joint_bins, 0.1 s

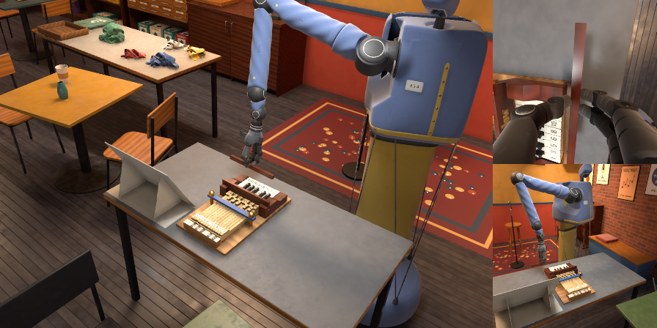R joints 48 119 -115 124 -13 -16 -76, 149 -740 101, 21 -9 -97, -89 39 -23, 11, tips 0 -17 176, 15 17 178, -15 17 178. Torso joints 860. Base. Camera 1926 -308 1293, -81 -20 -55, -26 97 2

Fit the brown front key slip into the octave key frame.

127 124 133 134 123 120 135 0 128 128 128 128 128 128 128 128 128 128 128 128 128
